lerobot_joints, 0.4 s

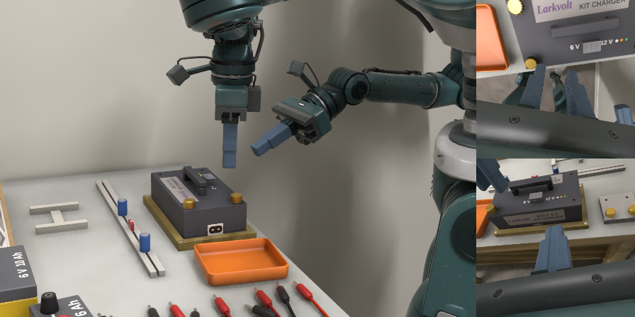R joints -1 25 -47 118 13 -35 3, 362 29 99, 56 68 -47, 78 -63 1, 0. L joints 75 48 -99 119 -110 77 -83, 362 167 121, 1 -1 -100, 38 -92 1, 26. Torso joints 508. Base. Camera -40 1138 451, 35 -89 -30, -93 -38 3
{"right_j1.pos": -1.0, "right_j2.pos": 25.3, "right_j3.pos": -47.3, "right_j4.pos": 117.5, "right_j5.pos": 13.3, "right_j6.pos": -35.4, "right_j7.pos": 2.6, "right_grip.pos": 0, "left_j1.pos": 74.6, "left_j2.pos": 47.6, "left_j3.pos": -99.3, "left_j4.pos": 119.2, "left_j5.pos": -109.9, "left_j6.pos": 76.9, "left_j7.pos": -82.7, "left_grip.pos": 24, "t1.pos": 508.1, "forward.pos": 0.0, "left.pos": 0.0, "turn_left.pos": 0.0}

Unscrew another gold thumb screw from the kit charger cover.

{"right_j1.pos": -1.0, "right_j2.pos": 25.2, "right_j3.pos": -47.3, "right_j4.pos": 117.6, "right_j5.pos": 13.2, "right_j6.pos": -35.5, "right_j7.pos": 2.6, "right_grip.pos": 0, "left_j1.pos": 75.8, "left_j2.pos": 53.1, "left_j3.pos": -105.7, "left_j4.pos": 123.4, "left_j5.pos": -113.4, "left_j6.pos": 72.1, "left_j7.pos": -132.6, "left_grip.pos": 24, "t1.pos": 508.1, "forward.pos": 0.0, "left.pos": 0.0, "turn_left.pos": 0.0}
